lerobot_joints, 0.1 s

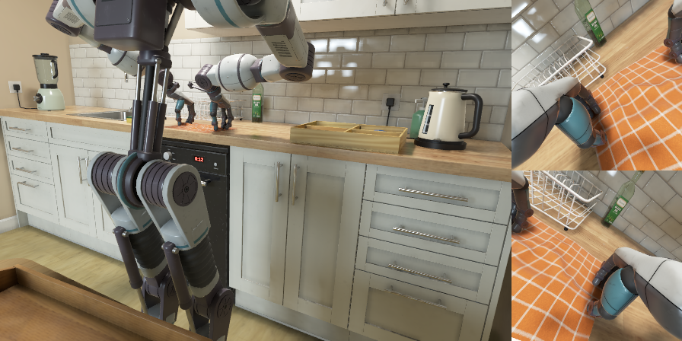R joints 81 -1 -94 82 34 -86 93, 658 274 931, 0 -1 -100, 100 -10 0, 39, tips 21 24 153, 30 82 155, 6 84 154. L joints 103 71 -120 92 73 -27 25, 690 516 931, 0 1 -100, -99 14 0, 41, tips 21 -24 154, 30 -86 155, 6 -85 155. Torso joints 552. Base. Camera -654 -606 1128, 86 45 -25, 47 -88 3
{"right_j1.pos": 81.5, "right_j2.pos": -1.0, "right_j3.pos": -93.6, "right_j4.pos": 82.2, "right_j5.pos": 34.5, "right_j6.pos": -86.0, "right_j7.pos": 93.3, "right_grip.pos": 33, "right_thumb_x.pos": 20.9, "right_thumb_y.pos": 23.8, "right_thumb_z.pos": 153.4, "right_index_x.pos": 29.6, "right_index_y.pos": 81.9, "right_index_z.pos": 154.5, "right_middle_x.pos": 5.6, "right_middle_y.pos": 84.1, "right_middle_z.pos": 154.1, "left_j1.pos": 103.3, "left_j2.pos": 71.4, "left_j3.pos": -120.1, "left_j4.pos": 92.0, "left_j5.pos": 72.9, "left_j6.pos": -27.3, "left_j7.pos": 24.8, "left_grip.pos": 34, "left_thumb_x.pos": 21.4, "left_thumb_y.pos": -24.0, "left_thumb_z.pos": 153.8, "left_index_x.pos": 29.9, "left_index_y.pos": -85.6, "left_index_z.pos": 154.5, "left_middle_x.pos": 5.9, "left_middle_y.pos": -84.6, "left_middle_z.pos": 154.6, "t1.pos": 552.4, "forward.pos": 0.0, "left.pos": 0.0, "turn_left.pos": 0.0}

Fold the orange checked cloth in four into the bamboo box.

{"right_j1.pos": 81.5, "right_j2.pos": -1.1, "right_j3.pos": -94.0, "right_j4.pos": 81.9, "right_j5.pos": 33.7, "right_j6.pos": -85.9, "right_j7.pos": 93.7, "right_grip.pos": 24, "right_thumb_x.pos": 20.9, "right_thumb_y.pos": 30.3, "right_thumb_z.pos": 153.5, "right_index_x.pos": 29.6, "right_index_y.pos": 76.9, "right_index_z.pos": 154.6, "right_middle_x.pos": 5.6, "right_middle_y.pos": 80.0, "right_middle_z.pos": 154.1, "left_j1.pos": 103.2, "left_j2.pos": 71.2, "left_j3.pos": -120.1, "left_j4.pos": 91.7, "left_j5.pos": 72.9, "left_j6.pos": -27.0, "left_j7.pos": 24.8, "left_grip.pos": 25, "left_thumb_x.pos": 21.4, "left_thumb_y.pos": -30.9, "left_thumb_z.pos": 152.7, "left_index_x.pos": 29.9, "left_index_y.pos": -80.7, "left_index_z.pos": 154.5, "left_middle_x.pos": 5.9, "left_middle_y.pos": -79.5, "left_middle_z.pos": 154.5, "t1.pos": 551.6, "forward.pos": -0.1, "left.pos": 0.0, "turn_left.pos": 0.0}
